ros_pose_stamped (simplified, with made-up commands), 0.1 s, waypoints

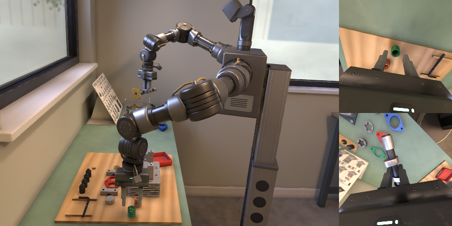R 571 -203 1126, 0 0 -100, -90 43 0, 18. L 368 602 930, 0 0 -100, 96 27 0, 42. Base. Camera 80 1431 1533, 20 -93 -30, -97 -22 6
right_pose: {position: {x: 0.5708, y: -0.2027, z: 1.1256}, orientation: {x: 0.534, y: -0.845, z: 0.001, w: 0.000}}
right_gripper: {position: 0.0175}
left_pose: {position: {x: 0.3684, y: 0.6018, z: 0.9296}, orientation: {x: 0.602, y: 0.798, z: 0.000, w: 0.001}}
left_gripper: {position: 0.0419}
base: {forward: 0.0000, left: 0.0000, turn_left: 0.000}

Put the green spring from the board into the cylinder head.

right_pose: {position: {x: 0.5703, y: -0.2026, z: 1.1277}, orientation: {x: 0.535, y: -0.845, z: -0.002, w: 0.000}}
right_gripper: {position: 0.0078}
left_pose: {position: {x: 0.3678, y: 0.6020, z: 0.9295}, orientation: {x: 0.603, y: 0.798, z: -0.001, w: 0.000}}
base: {forward: 0.0000, left: 0.0000, turn_left: -0.001}
